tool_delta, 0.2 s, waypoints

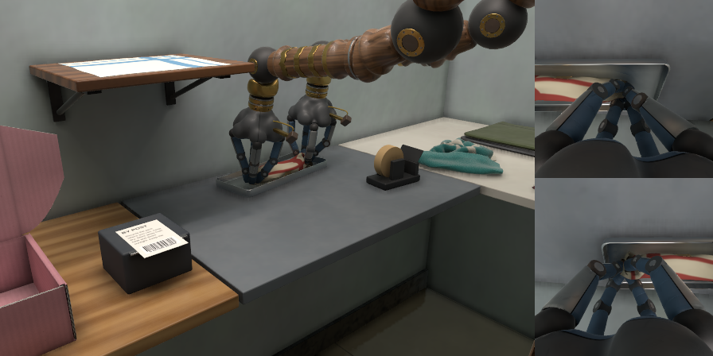R 104 402 1285, -13 99 12, -99 -12 -3, 2, tips 0 -10 179, 14 -2 177, 0 12 179, -12 3 180. L -43 403 1131, -13 98 12, 2 12 -99, 0, tips 0 8 183, 12 2 181, -2 -10 184, -10 0 184. Base. Camera 432, 0 34 94, 100 1 0

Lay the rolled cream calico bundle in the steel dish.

R503505495500500500498t500524484i473501481m500467476r535498475 L495504495t500469481i464498473m502544471r543500471 B500500500
